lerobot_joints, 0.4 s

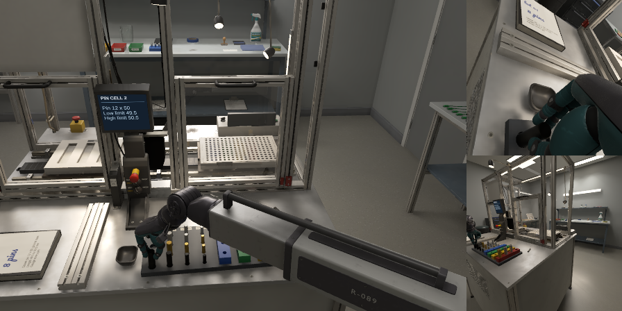R joints 17 87 175 7 -51 -13, 789 -187 964, 0 -1 -100, 99 -12 0, 15, tips 15 32 122, 24 61 122, 7 62 123, -9 31 78, -18 32 70. Torso joints 697. Base. Camera 345 495 1718, 26 -83 -49, -95 -31 2
{"j1.pos": 16.7, "j2.pos": 87.1, "j3.pos": 175.4, "j4.pos": 7.3, "j5.pos": -50.8, "j6.pos": -12.7, "grip.pos": 16, "thumb_x.pos": 15.3, "thumb_y.pos": 31.9, "thumb_z.pos": 122.3, "index_x.pos": 24.1, "index_y.pos": 60.9, "index_z.pos": 122.5, "middle_x.pos": 6.7, "middle_y.pos": 62.5, "middle_z.pos": 123.1, "ring_x.pos": -8.7, "ring_y.pos": 31.5, "ring_z.pos": 78.2, "little_x.pos": -18.5, "little_y.pos": 32.0, "little_z.pos": 70.4, "t1.pos": 697.3, "forward.pos": 0.0, "left.pos": 0.0, "turn_left.pos": 0.0}

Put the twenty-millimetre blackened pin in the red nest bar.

{"j1.pos": 16.7, "j2.pos": 87.0, "j3.pos": 175.9, "j4.pos": 7.3, "j5.pos": -50.7, "j6.pos": -12.7, "grip.pos": 0, "thumb_x.pos": 16.1, "thumb_y.pos": 41.6, "thumb_z.pos": 119.5, "index_x.pos": 23.1, "index_y.pos": 59.1, "index_z.pos": 122.4, "middle_x.pos": 5.8, "middle_y.pos": 57.8, "middle_z.pos": 121.5, "ring_x.pos": -8.7, "ring_y.pos": 30.5, "ring_z.pos": 74.2, "little_x.pos": -16.3, "little_y.pos": 31.0, "little_z.pos": 66.3, "t1.pos": 697.2, "forward.pos": 0.1, "left.pos": 0.0, "turn_left.pos": 0.0}
